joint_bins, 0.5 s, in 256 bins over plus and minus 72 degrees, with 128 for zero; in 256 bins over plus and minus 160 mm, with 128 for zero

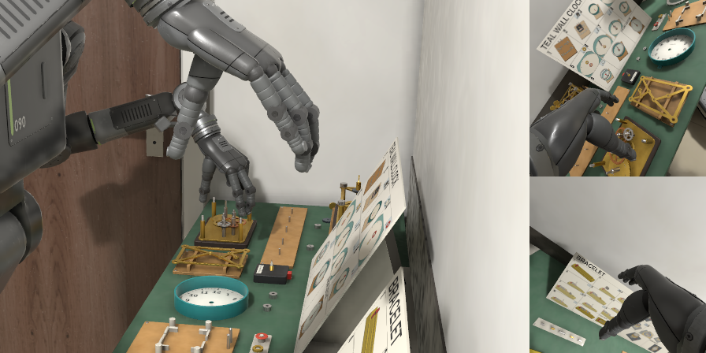R joints 77 69 -37 109 -104 99 -149, 428 -371 434, 0 0 -100, 100 0 0, 96, tips 15 -12 123, 21 106 124, 4 106 125, -13 107 122, -28 104 102. L joints -29 38 44 112 74 -79 -46, 262 477 97, 1 4 -100, -86 50 1, 96, tips 15 9 124, 24 -102 125, 6 -103 125, -10 -40 66, -22 -39 60. Torso joints 387. Base. Camera 540 -1077 621, -12 95 -28, 99 13 2

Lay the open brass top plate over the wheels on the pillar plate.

128 128 128 128 128 128 128 255 128 128 128 128 128 128 128 128 128 128 128 128 128 128 128 131 104 120 157 73 129 193 255 128 128 128 128 128 128 128 128 128 128 128 128 128 128 128 128 128 128 128
